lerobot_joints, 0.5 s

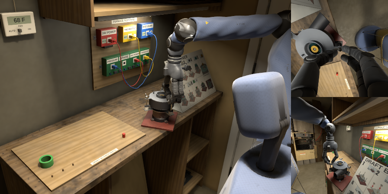R joints 165 42 -135 120 -78 49 -7, 554 -302 164, 0 0 -100, -93 37 -1, 10, tips 0 -17 177, 15 16 178, -15 15 178. Torso joints 359. Base. Camera -30 583 654, 58 -70 -42, -76 -65 4
{"j1.pos": 164.8, "j2.pos": 41.6, "j3.pos": -135.1, "j4.pos": 120.1, "j5.pos": -78.5, "j6.pos": 48.7, "j7.pos": -6.6, "grip.pos": 6, "thumb_x.pos": 0.0, "thumb_y.pos": -16.8, "thumb_z.pos": 176.8, "index_x.pos": 15.2, "index_y.pos": 15.6, "index_z.pos": 178.3, "middle_x.pos": -15.2, "middle_y.pos": 14.9, "middle_z.pos": 177.6, "t1.pos": 358.7, "forward.pos": 0.0, "left.pos": 0.0, "turn_left.pos": 0.0}

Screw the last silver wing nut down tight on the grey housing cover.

{"j1.pos": 164.2, "j2.pos": 42.0, "j3.pos": -134.4, "j4.pos": 119.9, "j5.pos": -79.3, "j6.pos": 48.5, "j7.pos": 1.5, "grip.pos": 5, "thumb_x.pos": 0.0, "thumb_y.pos": -15.8, "thumb_z.pos": 176.6, "index_x.pos": 15.2, "index_y.pos": 13.7, "index_z.pos": 178.0, "middle_x.pos": -15.2, "middle_y.pos": 15.2, "middle_z.pos": 177.7, "t1.pos": 358.7, "forward.pos": -0.1, "left.pos": -0.1, "turn_left.pos": 0.0}
